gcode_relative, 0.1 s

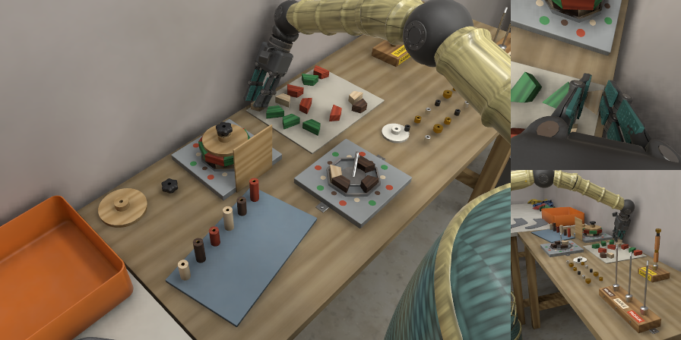R 937 168 47, -23 44 -87, 85 53 5, 27. Camera -131 351 865, 69 -11 -71, -18 -98 -2

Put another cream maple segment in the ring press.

G91 G1 X0.0 Y0.0 Z0.0 A0.0 B0.0 C0.0 S18.2
